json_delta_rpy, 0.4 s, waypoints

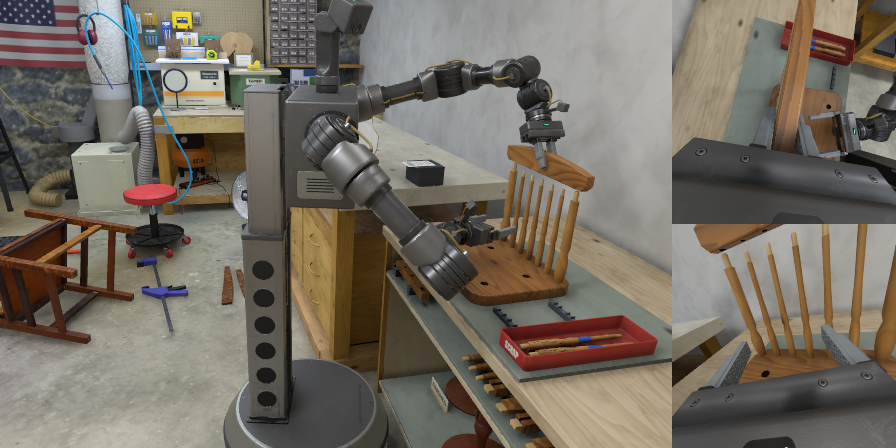R 549 -7 163, 84 54 -1, 54 -84 1, 99. L 671 6 343, 14 -54 -83, -97 -25 0, 24. Base. Camera 110 -1376 680, -2 93 -36, 100 3 2

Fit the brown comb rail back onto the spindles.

{"right": {"position": {"x": -0.3, "y": 0.0, "z": 0.2}, "rotation": {"roll": 0.1, "pitch": -0.1, "yaw": 0.0}}, "left": {"position": {"x": -1.4, "y": -1.4, "z": -6.0}, "rotation": {"roll": 0.4, "pitch": -0.3, "yaw": 0.0}, "grip": 0.00}}
